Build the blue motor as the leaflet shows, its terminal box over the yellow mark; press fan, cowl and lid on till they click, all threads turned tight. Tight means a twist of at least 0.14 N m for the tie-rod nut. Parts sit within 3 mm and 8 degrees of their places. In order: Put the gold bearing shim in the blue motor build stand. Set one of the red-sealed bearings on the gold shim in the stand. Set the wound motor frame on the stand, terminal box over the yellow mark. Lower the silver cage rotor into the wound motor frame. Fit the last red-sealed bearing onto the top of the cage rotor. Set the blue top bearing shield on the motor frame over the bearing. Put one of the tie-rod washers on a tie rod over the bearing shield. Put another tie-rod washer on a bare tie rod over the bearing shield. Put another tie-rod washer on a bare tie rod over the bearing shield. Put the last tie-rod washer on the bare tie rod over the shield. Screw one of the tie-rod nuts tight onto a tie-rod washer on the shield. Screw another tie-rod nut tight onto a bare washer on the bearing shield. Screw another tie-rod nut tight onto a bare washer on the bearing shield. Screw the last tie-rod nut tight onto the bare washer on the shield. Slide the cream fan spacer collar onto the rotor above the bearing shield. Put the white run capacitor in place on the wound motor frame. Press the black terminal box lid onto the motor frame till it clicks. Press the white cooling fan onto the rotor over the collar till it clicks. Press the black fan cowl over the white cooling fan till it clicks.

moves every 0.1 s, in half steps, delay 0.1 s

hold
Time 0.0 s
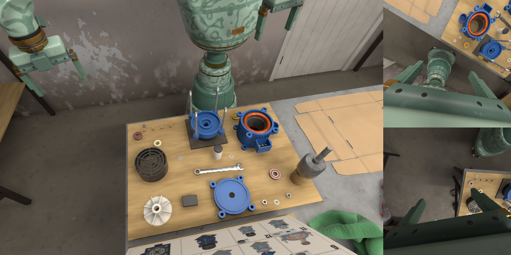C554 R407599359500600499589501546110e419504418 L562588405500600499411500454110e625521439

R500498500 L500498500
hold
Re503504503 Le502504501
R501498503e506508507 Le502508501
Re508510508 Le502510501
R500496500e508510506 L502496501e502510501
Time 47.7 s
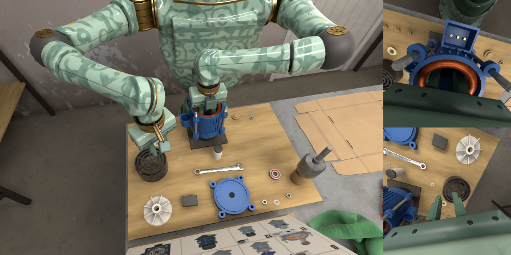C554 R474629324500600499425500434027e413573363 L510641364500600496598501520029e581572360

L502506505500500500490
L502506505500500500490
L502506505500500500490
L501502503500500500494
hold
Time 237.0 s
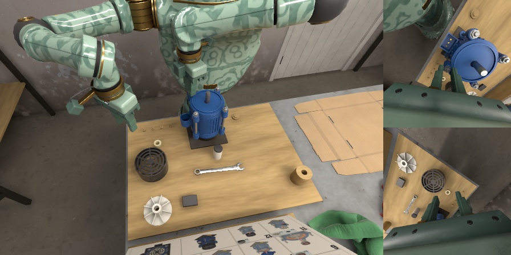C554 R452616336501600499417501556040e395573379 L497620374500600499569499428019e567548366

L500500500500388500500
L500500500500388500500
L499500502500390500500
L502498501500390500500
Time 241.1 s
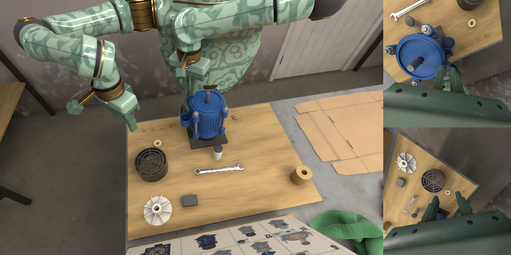C554 R452616336501600499417501556040e395573379 L497620374500600499411501546023e567546368

hold
hold
hold
R509516510 L502474501
R519536521 L508444501
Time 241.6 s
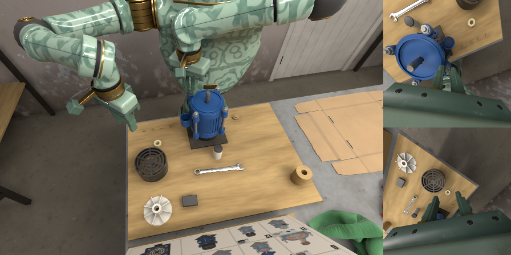C554 R454618338501600500417501556040e395574379 L497616374500600499412501547016e567545368

R531558530 L536426498
R536574537 L570426495
R538584538 L597444491
R533590534 L613468490
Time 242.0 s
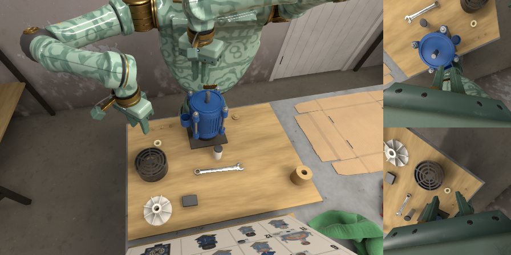C554 R461635345500600499417501555040e396582378 L513603372499600498412500547016e582538372

R527592529 L619488490
R522588525 L622500489
R513570516 L622508489
R506550507 L621514491
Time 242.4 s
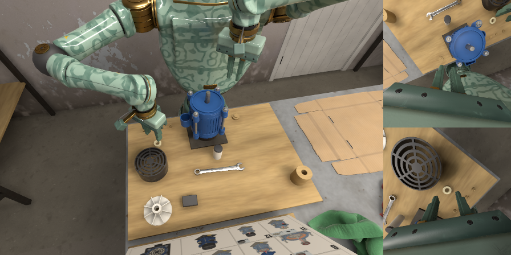C554 R465651349500600500417501556040e398591377 L536603370499600499412500547016e608540379

R503526503 L621520493
R501508503 L615522490
R500500500 L595520492
L569516497e547516542
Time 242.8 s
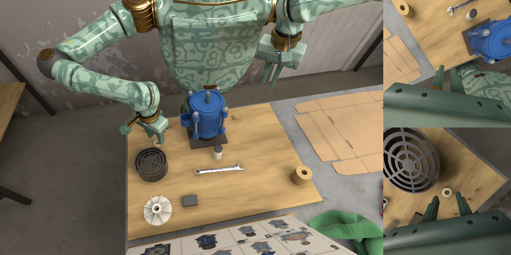C554 R465655349501600499417501555040e398593377 L560607368499600499412500547016e629546391

L536510498e522502525
L512504498e506500507
hold
hold
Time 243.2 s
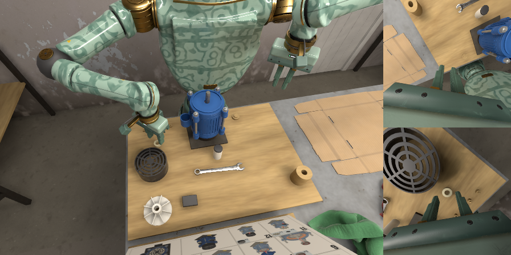C554 R465655349501600499417501556040e398593377 L564608367500600499411500546016e632547394

R501518503
R501538503
R499538502
R500526500
